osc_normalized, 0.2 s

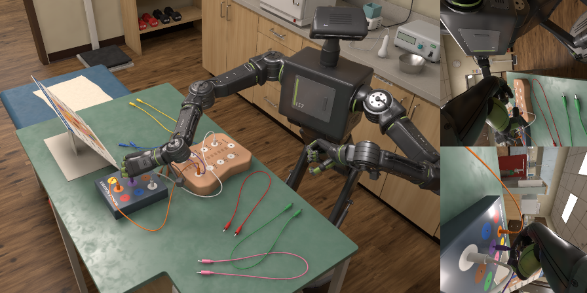R 693 -355 992, -6 -77 -64, 97 -18 13, 0, tips 18 37 106, 20 48 108, 7 44 68, -10 41 60, -21 40 55. L 365 147 1088, 44 -59 -68, 80 60 -1, 12, tips 18 -28 106, 18 -66 107, 7 -44 74, -10 -41 66, -21 -39 60. Base. Camera 1345 589 1989, -60 -50 -62, -64 77 1

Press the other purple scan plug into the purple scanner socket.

[-0.002, 0.007, -0.005, 0.051, 0.082, 0.031, 0.99, 0.001, 0.007, -0.003, -0.001, -0.010, -0.004, 0.000, 0.000, 0.000, 0.000, 0.000, 0.000, 0.000, 0.000, 0.000, 0.000, 0.000, 0.000, 0.000, 0.000, 0.000, 0.75, 0.000, 0.000, 0.000, 0.000, 0.000, 0.000, 0.000, 0.000, 0.000, 0.000, 0.000, 0.000, 0.000, 0.000, 0.000, 0.000, 0.000, 0.000]
